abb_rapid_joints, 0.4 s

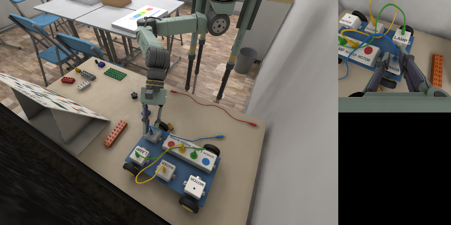R joints 63 87 -81 104 -112 60 30, 876 -53 875, 67 18 -72, 27 -96 0, 23. Torso joints 590. Camera 1122 130 1357, -56 -25 -79, -41 91 0
MoveAbsJ [63.0,86.6,-81.1,104.4,-111.6,60.1,29.6], vmax, fine, tool0;
g_MoveTo 22.5;
Set_torso [590.4];

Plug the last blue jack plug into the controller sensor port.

MoveAbsJ [63.4,87.1,-80.5,104.9,-110.6,60.7,29.5], vmax, fine, tool0;
g_MoveTo 23.8;
